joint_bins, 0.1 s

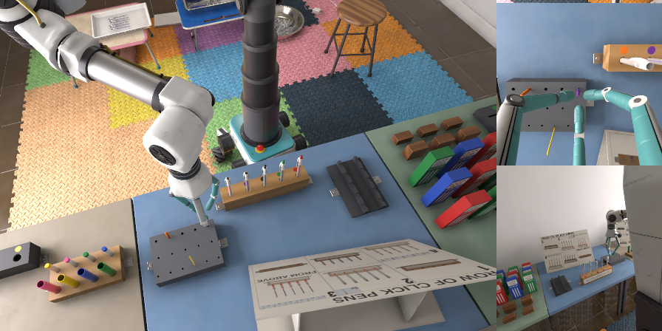R joints 55 68 -75 109 72 -78 -11, 492 -399 872, -1 0 -100, 62 79 0, 16, tips 0 -14 199, 12 7 200, -13 8 199. Torso joints 446. Camera 827 -406 1556, -50 20 -84, 43 90 -4

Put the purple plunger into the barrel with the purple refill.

128 128 128 128 128 128 128 23 128 128 128 128 128 128 128 128 128 128
